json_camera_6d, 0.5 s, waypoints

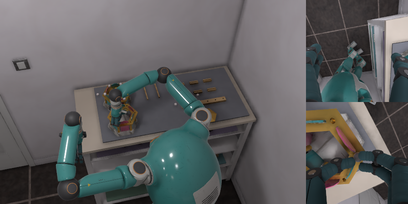R -206 119 1943, -1 66 75, -31 71 -64, 5, tips 0 -12 130, 12 10 130, -12 10 131. L -358 230 1634, -2 65 76, -1 -76 65, 126, tips 0 75 145, 12 -74 147, -12 -74 147. Base. Camera 1682, 1 -65 -76
{"right": {"position": [-0.206, 0.119, 1.943], "rotation": [0.950, 0.241, -0.196, -0.311, 0.707, -0.635], "gripper": 0.005, "thumb": [0.000, -0.012, 0.130], "index": [0.012, 0.010, 0.130], "middle": [-0.012, 0.010, 0.131]}, "left": {"position": [-0.358, 0.230, 1.634], "rotation": [-1.000, -0.005, -0.016, -0.007, -0.756, 0.655], "gripper": 0.126, "thumb": [0.000, 0.075, 0.145], "index": [0.012, -0.074, 0.147], "middle": [-0.012, -0.074, 0.147]}, "base": [0.000, 0.000, 0.000]}

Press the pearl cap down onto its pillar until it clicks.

{"right": {"position": [-0.207, 0.130, 1.956], "rotation": [0.950, 0.241, -0.196, -0.310, 0.707, -0.635], "gripper": 0.005, "thumb": [0.000, -0.012, 0.129], "index": [0.012, 0.011, 0.130], "middle": [-0.012, 0.010, 0.131]}, "left": {"position": [-0.358, 0.230, 1.634], "rotation": [-1.000, -0.005, -0.016, -0.007, -0.756, 0.655], "gripper": 0.126, "thumb": [0.000, 0.075, 0.145], "index": [0.012, -0.074, 0.147], "middle": [-0.012, -0.074, 0.147]}, "base": [0.000, 0.000, 0.000]}
